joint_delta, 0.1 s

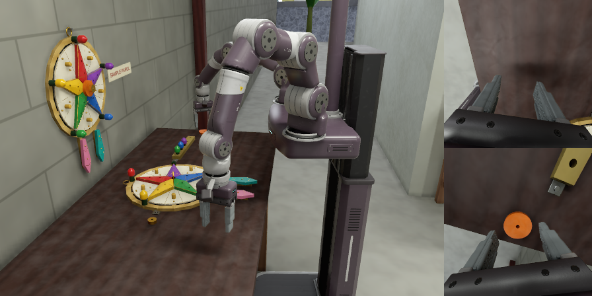R joints 43 64 16 53 0 47 25, 448 -547 50, 0 0 -100, 93 37 0, 72. L joints 43 22 41 95 0 22 -155, 317 430 94, 0 0 -100, 93 -36 0, 58. Torso joints 784. Base. Camera 254 1251 642, 5 -93 -37, -100 -5 -2

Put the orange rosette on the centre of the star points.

R501528502484502483498500 B500500500
